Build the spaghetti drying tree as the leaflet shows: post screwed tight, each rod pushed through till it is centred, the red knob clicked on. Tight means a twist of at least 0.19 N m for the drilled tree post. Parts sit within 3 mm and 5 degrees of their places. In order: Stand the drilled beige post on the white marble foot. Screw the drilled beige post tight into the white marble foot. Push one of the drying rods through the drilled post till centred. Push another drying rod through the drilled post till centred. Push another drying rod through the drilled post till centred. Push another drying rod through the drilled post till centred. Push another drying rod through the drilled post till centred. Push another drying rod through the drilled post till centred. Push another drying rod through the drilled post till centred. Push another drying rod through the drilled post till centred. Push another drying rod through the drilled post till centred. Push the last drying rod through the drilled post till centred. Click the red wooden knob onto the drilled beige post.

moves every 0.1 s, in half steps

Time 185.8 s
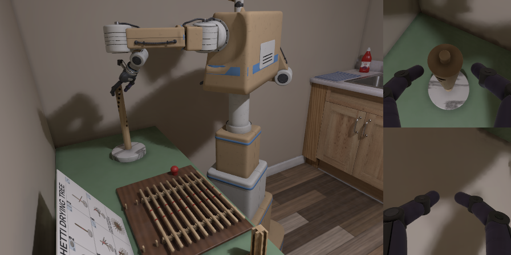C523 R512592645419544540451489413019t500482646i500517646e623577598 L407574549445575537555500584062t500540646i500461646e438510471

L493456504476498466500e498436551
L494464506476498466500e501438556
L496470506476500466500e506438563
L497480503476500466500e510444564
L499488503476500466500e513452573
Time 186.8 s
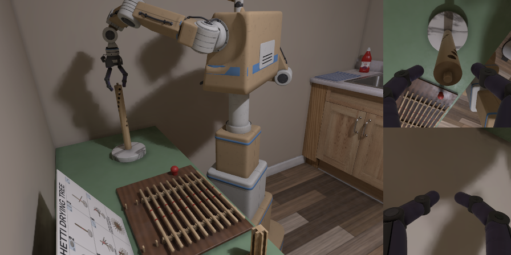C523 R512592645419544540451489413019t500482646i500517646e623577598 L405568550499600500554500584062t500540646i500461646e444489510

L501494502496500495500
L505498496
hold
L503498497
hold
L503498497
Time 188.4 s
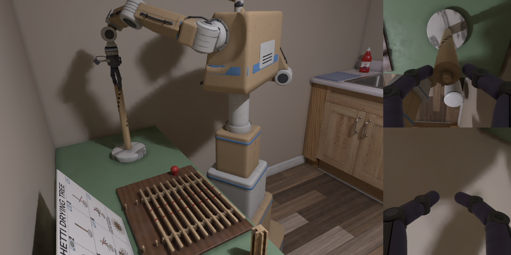C523 R512592645419544540451489413019t500482646i500517646e623576598 L405568550500600500439500579037t500528645i500474645e445490513

L504498499500390500500t500505501i500493501e503498503
L503496497500388500500i500491501
L504496499500386500500i500489502e501502504
L504498499500388500500i500495501e503494501
L504496499500386500500i500499500
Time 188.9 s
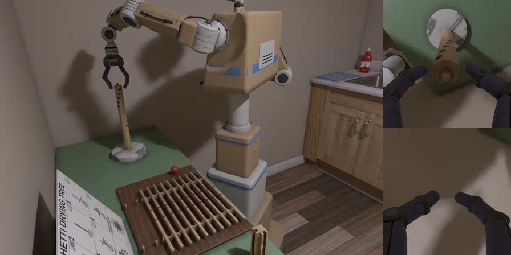C523 R512592645419544540451489413019t500482646i500517646e623577598 L405568550500600500400500490050t500533646i500466647e446489513

L505498496500388500500i500502500e499506503
L505498496500388500500e501502502
L503496497500388500500i500501500e503496501
L503498497500388500500
L504498499500390500500e500506506
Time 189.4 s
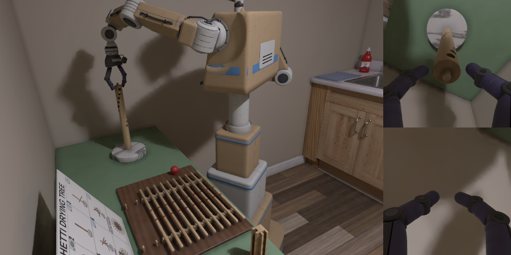C523 R512592645419544540451489413019t500482646i500517646e623576598 L405568550500600500456500410049t500533646i500468647e445490513

L503498497500390500500e503496501
L503496497500386500500
L505496496500386500500e501502502
L505498496500388500500e501502502
L503498497500388500500e501500502
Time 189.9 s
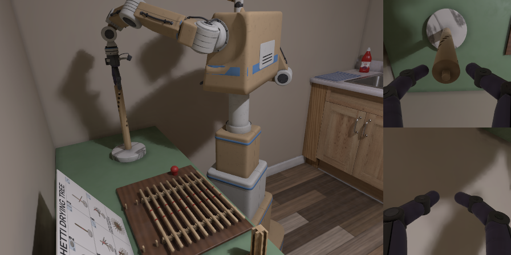C523 R512592645419544540451489413019t500482646i500517646e623577598 L405567550500600500554500416049t500533646i500468647e445489513

L504498499500388500500e501502502
L504498499500394500500
L504498499500432500500e501502504
hold
L503496497
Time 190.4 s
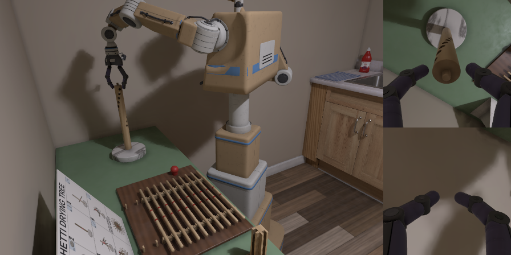C523 R512592645419544540451489413019t500482646i500517646e623576598 L406568550501600500592499461049t500533646i500468647e445489513

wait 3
Lt500496500i500505500
hold
Lt500496500i500505500
Lt500496500i500505500
Lt500496500i500505500
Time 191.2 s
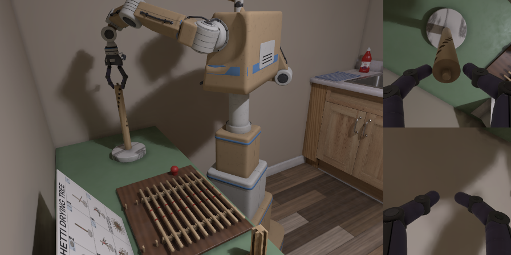C523 R512592645419544540451489413019t500482646i500517646e623576598 L405567549500600500592499461039t500528646i500473647e445489513

Lt500496500i500505500
Lt500496500i500501500
Lt500496500
Lt500496499i500508498
Lt500487496i500523492
Lt500479491i500536483
Lt500476489i500538481
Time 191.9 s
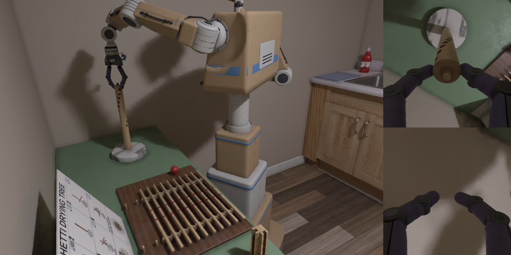C523 R512592645419544540451489413019t500482646i500517646e623576598 L405568550501600500592499461029t500523645i500477646e445489513

L504498499501524502500t500475489i500538481
L503496497501566502500
L503496497500598500500
L501496497500610500500
L501496497500612500500e504496505
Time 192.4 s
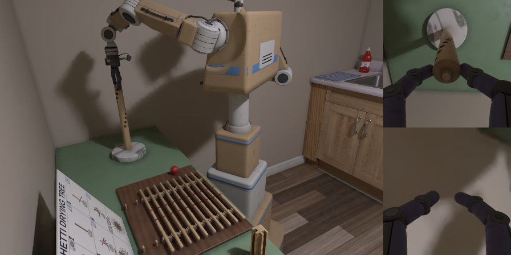C523 R512592645419544540451489413019t500482646i500517646e623576598 L405568550500600500552500415029t500522645i500477646e446486512

L503496497500610500500
L503496497500612500500e501506508
L503496497500612500500
L501496497500612500500e501506508
L501496497500612500500
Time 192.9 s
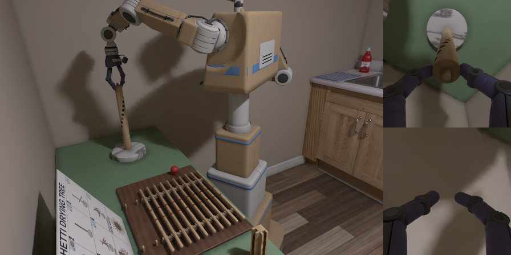C523 R512592645419544540451489413019t500482646i500517646e623576598 L405568550500600500447500415029t500522645i500477646e446486512

L501498497500610500500e501508508
L503496497500614500500
L501496497500614500500e502504506
L501496497500614500500e502504506
L501496497501610502500e499506504
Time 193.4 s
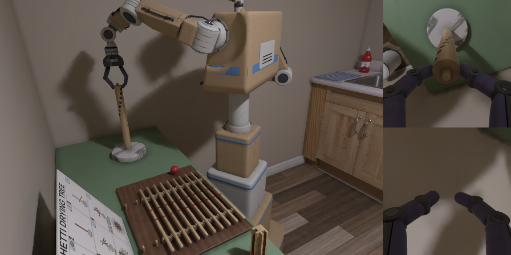C523 R512592645419544540451489413019t500482646i500517646e623576598 L405568550501600500400501490029t500522645i500477646e447487513

L501496497501612502500e499506504
L501498497500612500500
L501498497500614500500e502500506
L503496497500614500500e500506506
L501496497500612500500
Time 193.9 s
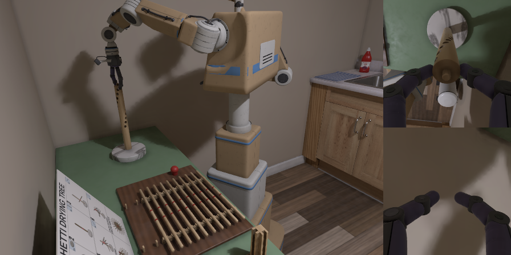C523 R512592645419544540451489413019t500482646i500517646e623576598 L405568550501600500447501585029t500522645i500477646e446487513

L501498497500612500500e502500499
L503496497501614502500e499500496
L501496497503614501500e497504499
L501496497500610500500e501502502
L501496497500614500500
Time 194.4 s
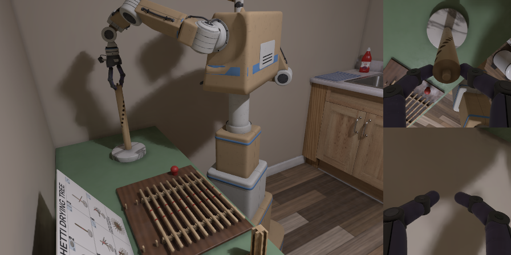C523 R512592645419544540451489413019t500482646i500517646e623577598 L406568550500600500545500589029t500522645i500477646e446487513

L501496497500614500500e503494503
L503496497500588500500
L502496499500546500500
L502496499
hold
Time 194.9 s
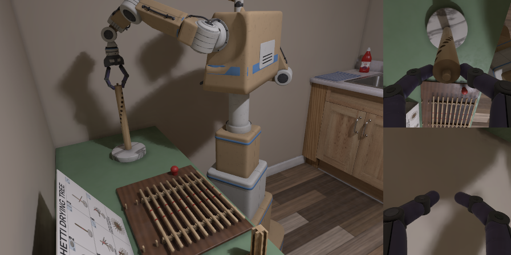C523 R512592645419544540451489413019t500482646i500517646e623576598 L406568550500600499582500557029t500522645i500477646e447485513

hold
Lt500487496i500521493
Lt500501500i500501500
Lt500502500i500498500
Lt500504500i500496500
L504498499t500507500i500492500
Lt500509500i500492500
Lt500505500i500495500
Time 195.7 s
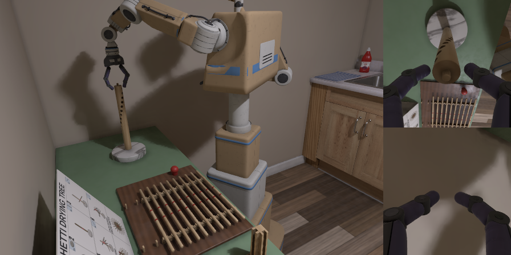C523 R512592645419544540451489413019t500482646i500517646e623576598 L406568550500600499582500557047t500532646i500469647e447485513

hold
L501498497500476500500
L501498497500434500500
L504498499500404500500
L504496499501392502500
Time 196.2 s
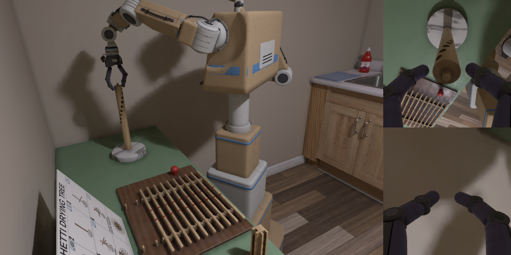C523 R512592645419544540451489413019t500482646i500517646e623576598 L406568550500600500545500589048t500533646i500468647e446487513

L503498497500392500500
L503498497500392500500e498512507
L503498497500392500500
L504496499500392500500e502502506
L504498499500392500500
